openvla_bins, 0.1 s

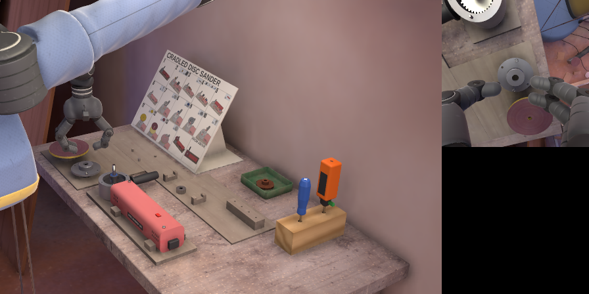R -411 7 2041, -4 90 44, -97 7 -23, 45, tips 0 -35 159, 15 33 160, -15 33 160. Base. Camera 1026, 5 -89 -45

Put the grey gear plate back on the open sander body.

127 131 130 128 128 128 75 128 128 128 128 128 128 128 128 128 128 128 128
